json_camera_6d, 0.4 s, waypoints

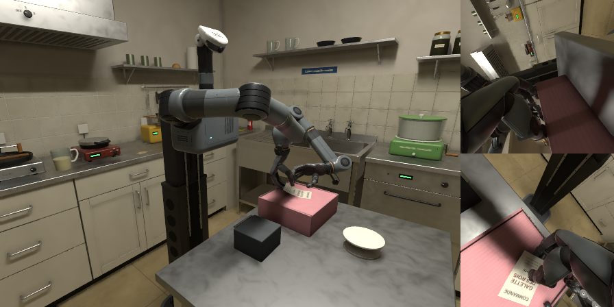R 244 135 1014, 56 83 -8, -66 50 56, 26, tips 17 28 124, 25 66 125, 6 73 124, -14 68 121. L 325 134 1091, -65 53 -55, 75 30 -60, 57, tips 14 -11 123, 27 -85 125, 6 -85 124, -16 -85 121. Base. Camera 512, -1 -97 -26
{"right": {"position": [0.244, 0.135, 1.014], "rotation": [-0.503, 0.263, -0.823, -0.662, 0.496, 0.562], "gripper": 0.026, "thumb": [0.017, 0.028, 0.124], "index": [0.025, 0.066, 0.125], "middle": [0.006, 0.073, 0.124], "ring": [-0.014, 0.068, 0.121]}, "left": {"position": [0.325, 0.134, 1.091], "rotation": [0.151, 0.798, 0.584, 0.746, 0.295, -0.597], "gripper": 0.057, "thumb": [0.014, -0.011, 0.123], "index": [0.027, -0.085, 0.125], "middle": [0.006, -0.085, 0.124], "ring": [-0.016, -0.085, 0.121]}, "base": [0.000, 0.000, 0.000]}

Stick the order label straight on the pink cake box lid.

{"right": {"position": [0.241, 0.138, 1.019], "rotation": [-0.486, 0.264, -0.833, -0.634, 0.550, 0.544], "gripper": 0.013, "thumb": [0.017, 0.032, 0.123], "index": [0.025, 0.058, 0.125], "middle": [0.006, 0.065, 0.124], "ring": [-0.013, 0.059, 0.121]}, "left": {"position": [0.325, 0.137, 1.092], "rotation": [0.153, 0.795, 0.586, 0.747, 0.295, -0.595], "gripper": 0.059, "thumb": [0.017, -0.010, 0.123], "index": [0.027, -0.084, 0.125], "middle": [0.006, -0.084, 0.124], "ring": [-0.016, -0.085, 0.121]}, "base": [0.000, 0.000, 0.000]}
